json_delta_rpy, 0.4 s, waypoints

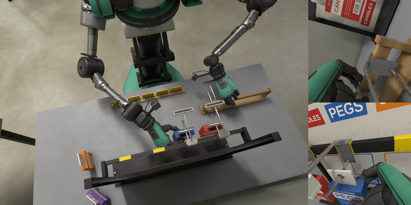R 668 -9 907, 0 77 -64, 100 -2 -1, 22, tips 16 26 125, 24 63 126, 7 63 125, -10 43 56, -22 42 51. L 535 297 816, 29 55 -78, -96 15 -25, 21, tips 16 -26 125, 24 -62 126, 6 -63 126, -10 -40 66, -21 -39 60. Base. Camera 792 -119 1605, -38 6 -92, 22 98 -3

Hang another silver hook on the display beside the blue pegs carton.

{"right": {"position": {"x": 2.1, "y": -1.3, "z": -0.2}, "rotation": {"roll": 0.0, "pitch": -0.1, "yaw": -0.2}, "grip": 0.08, "thumb": {"thumb_x": 2.1, "thumb_y": 19.6, "thumb_z": -5.2}, "index": {"index_x": -2.3, "index_y": -10.1, "index_z": -3.8}, "middle": {"middle_x": -0.5, "middle_y": -8.5, "middle_z": -3.7}, "ring": {"ring_x": -0.2, "ring_y": 0.2, "ring_z": -0.2}, "little": {"little_x": 0.6, "little_y": -0.5, "little_z": 0.5}}, "left": {"position": {"x": 0.0, "y": 1.5, "z": -2.2}, "rotation": {"roll": 0.0, "pitch": -0.2, "yaw": -0.1}, "grip": 0.02, "thumb": {"thumb_x": 0.0, "thumb_y": -3.5, "thumb_z": -0.9}, "index": {"index_x": -0.7, "index_y": 5.8, "index_z": -0.5}, "middle": {"middle_x": 0.0, "middle_y": 7.8, "middle_z": -0.5}, "ring": {"ring_x": 0.0, "ring_y": 0.1, "ring_z": 0.0}, "little": {"little_x": 0.1, "little_y": -0.1, "little_z": -0.5}}}
